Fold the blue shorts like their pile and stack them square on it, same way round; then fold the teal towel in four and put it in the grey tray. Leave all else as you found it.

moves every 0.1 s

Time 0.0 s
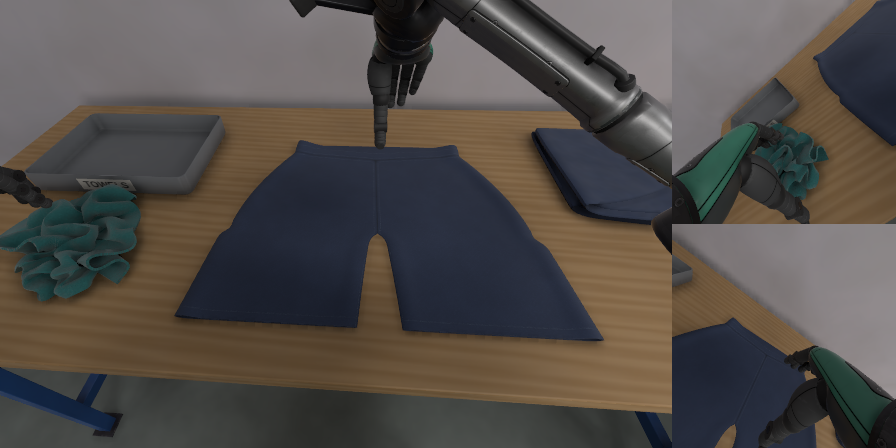C547 R515562359500600499513501599096t515488623i521606624m504606625r487607622l472604602e576546287 L393576316500600499486499401096t515512623i521394624m504394625r487393622l472396602e391585234 E508538

hold
R506500496
R514501491500499500500
R521502486
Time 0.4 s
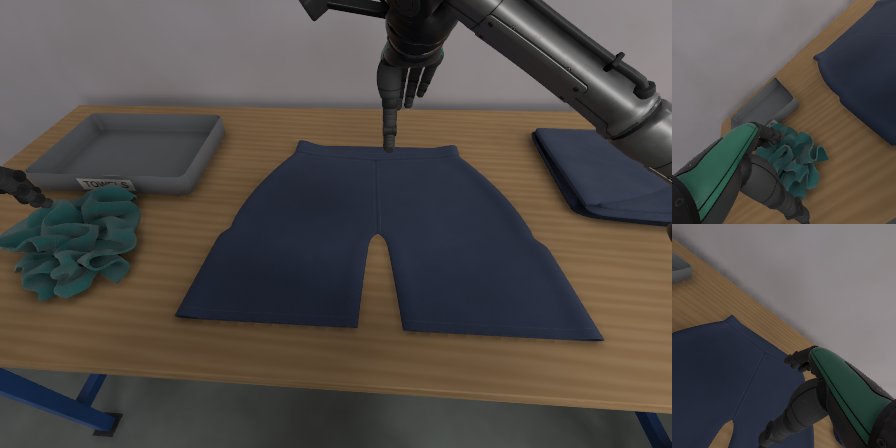C547 R519563357500600500513500599096t515488623i521606624m504606625r487607622l472604602e579547286 L393576316500600499486499401096t515512623i521394624m504394625r487393622l472396602e392585234 E508538

R526502483500499500500
R529503480500498500500
R531503479
R534503478499498500500
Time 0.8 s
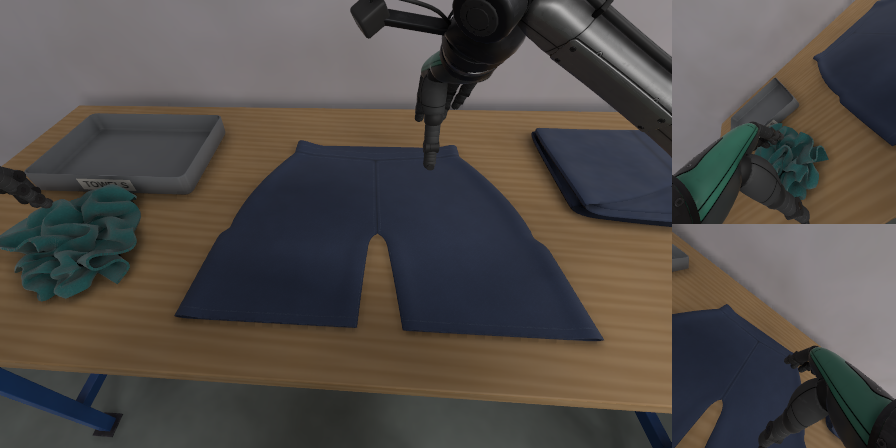C547 R530564350500600500511500599096t515488623i521606624m504606625r487607622l472604602e592551279 L393576316500600499486499401096t515512623i521394624m504394625r487393622l472396602e391585234 E508538

R536503476499498500500e534504475
R538503475500498499500e535502471
R539503474500497499500e535502467
R540504473499497500500e533501463
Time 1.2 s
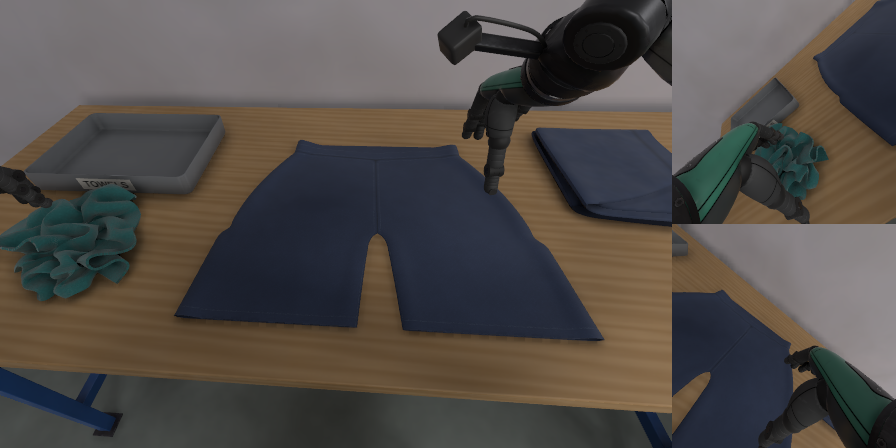C547 R548565338500600501507499600096t515488623i521606624m504606625r487607622l472604602e607552267 L393576316500600499486499401096t515512623i521394624m504394625r487393622l472396602e391584234 E508538

R541504473499498500500e532499459
R541503473499498500500e531494455
R541504472499498500500
R541504473499497500500
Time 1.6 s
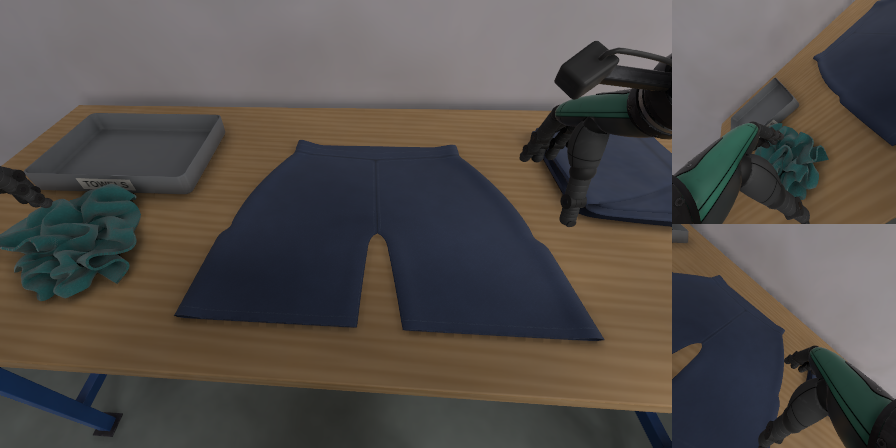C547 R566567326500600500504500600096t515488623i521606624m504606625r487607622l472604602e620550247 L393576316500600499486499401096t515512623i521394624m504394625r487393622l472396602e391585234 E508538

R540504473
R539504474499498499500
R538503475500498499500
R536503476500498500500
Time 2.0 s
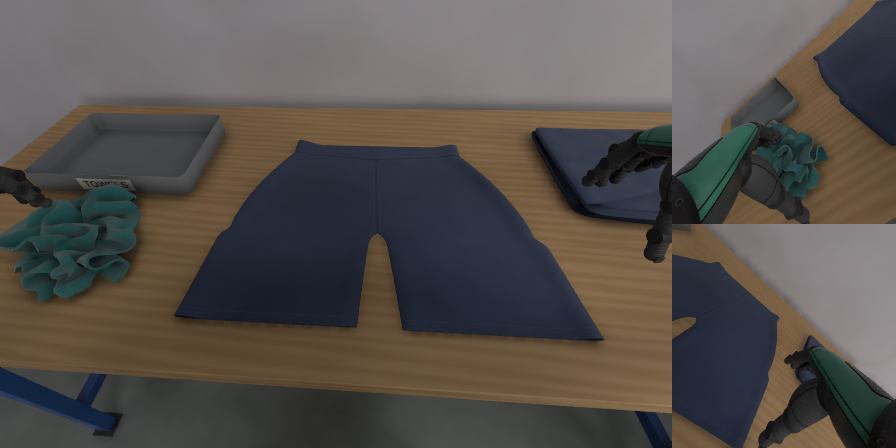C547 R583569315500600500500500600096t515488623i521606624m504606625r487607622l472604602e628539223 L393576316500600499486499401096t515512623i521394624m504394625r487393622l472396602e391585234 E508538

R533503477499498500500
R531502479499498500500
R529503481500498501500
R526503483
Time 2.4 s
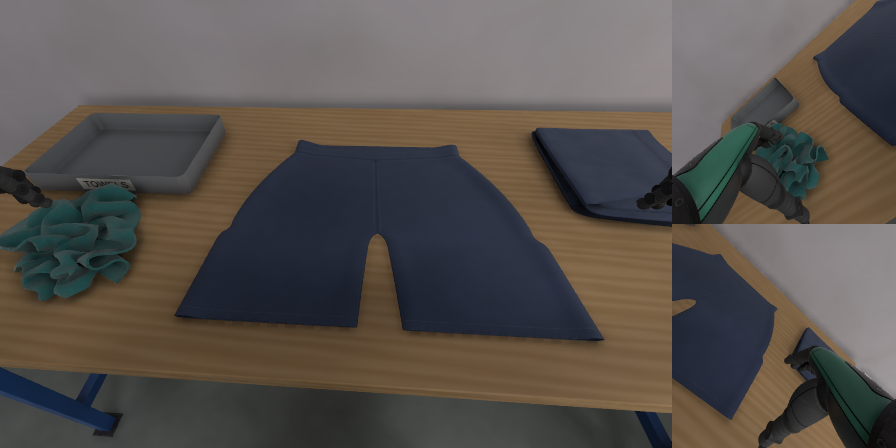C547 R596570306500600500497500600096t515488623i521606624m504606625r487607622l472604602e626523203 L393576316500600499486499401096t515512623i521394624m504394625r487393622l472396602e391585234 E508538

R523502485500499500500
R516501490
R508500495
R502500499
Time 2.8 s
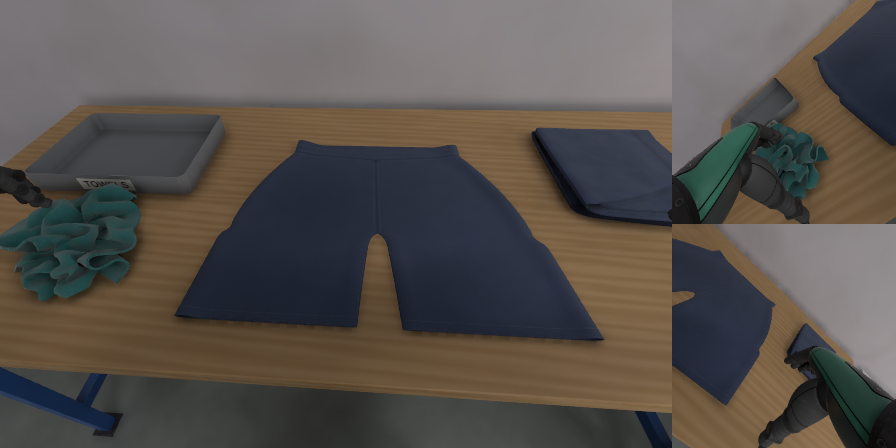C547 R602571303500600501497499600096t515488623i521606624m504606625r487607622l472604602e622517196 L393576316500600499486499401096t515512623i521394624m504394625r487393622l472396602e391585234 E508538

hold
hold
E490498
E465495
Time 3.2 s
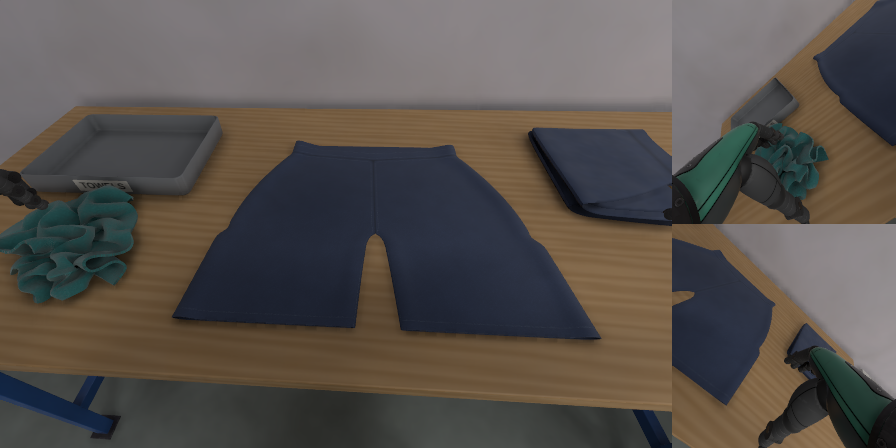C547 R600571305500600500495500600096t515488623i521606624m504606625r487607622l472604602e623517198 L392576314500600499488499401096t515512623i521394624m504394625r487393622l472396602e391585232 E507538

E432490
E405486
E395484
E405486
